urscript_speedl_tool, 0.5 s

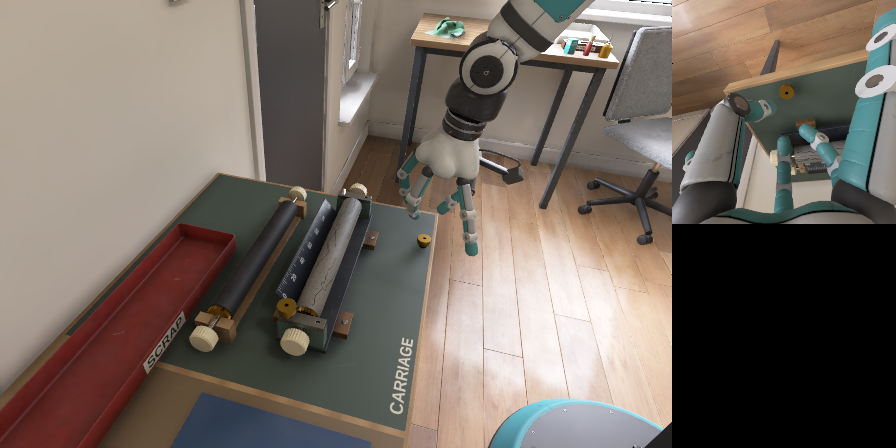R 174 410 586, -14 99 9, -98 -13 -12, 41, tips 0 -29 147, 113 -37 129, 17 23 147, -17 23 147, -112 -37 129. Base. Camera 495, 3 61 79, 100 -4 0

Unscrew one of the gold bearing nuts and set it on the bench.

speedl(in_tool([0.015, -0.005, 0.056, 0.23, 0.17, 0.13]), a=5)
rq_move(188)
set_thumb([0.000, 0.000, 0.000])
set_index([0.000, 0.000, 0.000])
set_middle([0.000, 0.000, 0.000])
set_ring([0.000, 0.000, 0.000])
set_little([0.000, 0.000, 0.000])
set_base([0.000, 0.000, 0.000])
